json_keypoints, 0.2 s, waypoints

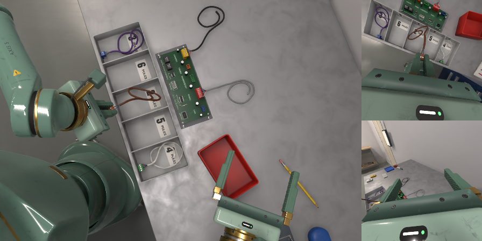R 466 -380 321, 95 28 -14, 29 -95 13, 110. L 383 -55 213, 32 -16 -93, -42 -91 2, 9. Camera 397 -238 870, 9 6 -99, 59 -81 1
{"right": {"points": [352.3, -412.7, 338.4, 447.2, -318.1, 312.4, 485.5, -441.1, 329.9]}, "left": {"points": [344.5, -35.3, 325.0, 377.1, -68.3, 213.3, 389.3, -41.7, 212.8]}}

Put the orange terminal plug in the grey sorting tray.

{"right": {"points": [352.3, -412.6, 338.3, 447.2, -318.0, 312.3, 485.5, -441.0, 329.8]}, "left": {"points": [343.2, -34.8, 305.5, 377.6, -63.6, 193.8, 386.0, -45.2, 193.5]}}
